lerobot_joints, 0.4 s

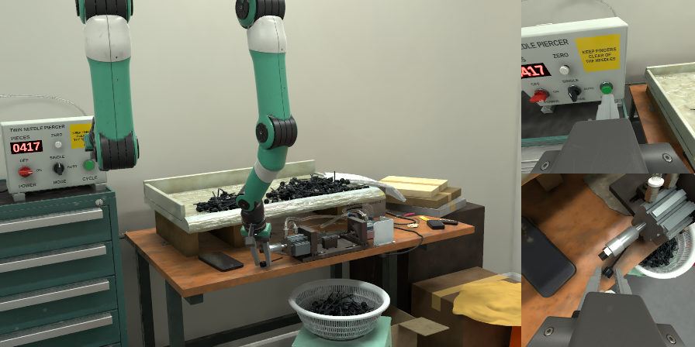R joints 3 -16 60 -37 -33 79, 149 -287 23, 25 -34 -91, -80 -60 0, 25. L joints -18 -6 112 -11 -42 11, 443 88 360, 89 -16 -42, -18 -98 0, 0. Torso joints 460. Base. Camera -1148 668 587, 79 -58 -18, -60 -80 -4
{"right_j1.pos": 3.3, "right_j2.pos": -16.0, "right_j3.pos": 60.2, "right_j4.pos": -36.6, "right_j5.pos": -33.1, "right_j6.pos": 79.3, "right_grip.pos": 31, "left_j1.pos": -17.9, "left_j2.pos": -5.9, "left_j3.pos": 111.9, "left_j4.pos": -10.6, "left_j5.pos": -41.7, "left_j6.pos": 11.2, "left_grip.pos": 0, "t1.pos": 459.7, "forward.pos": 0.0, "left.pos": 0.0, "turn_left.pos": 0.0}

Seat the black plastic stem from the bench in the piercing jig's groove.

{"right_j1.pos": -14.3, "right_j2.pos": -15.0, "right_j3.pos": 58.9, "right_j4.pos": -37.2, "right_j5.pos": -40.2, "right_j6.pos": 95.7, "right_grip.pos": 28, "left_j1.pos": -17.9, "left_j2.pos": -5.9, "left_j3.pos": 111.9, "left_j4.pos": -10.6, "left_j5.pos": -41.7, "left_j6.pos": 11.2, "left_grip.pos": 0, "t1.pos": 459.7, "forward.pos": 0.0, "left.pos": 0.0, "turn_left.pos": 0.0}
